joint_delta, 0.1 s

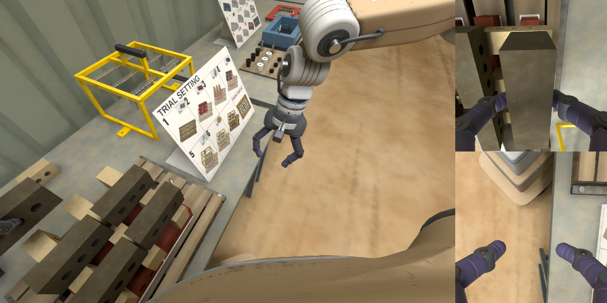R joints 110 38 -112 113 -69 20 121, 331 -227 191, -14 14 -98, 71 70 0, 53, tips 0 -35 146, 0 34 146. L joints 139 59 -117 136 -73 22 33, 307 304 288, 14 -13 -98, 71 71 0, 33, tips 0 24 145, 0 -25 146. Torso joints 601. Base. Camera 87 -22 612, 57 -19 -80, -31 -95 0

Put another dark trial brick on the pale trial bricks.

R500500500499500500500501t500500500i500501500 L447511484509523438489485t500470487i500544477 B500500500
